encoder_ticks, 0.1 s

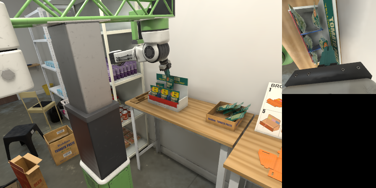R joints -93 81 91 120 -72 -74 65, 713 191 250, 36 -2 -93, 93 -5 36, 2. Torso joints 563. Base. Camera -354 -544 631, 65 66 -38, 68 -73 -9
993,2969,3087,3411,1224,1206,2785,2,563,0,0,2048

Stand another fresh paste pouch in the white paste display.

992,2956,3101,3402,1239,1215,2793,5,563,0,0,2048
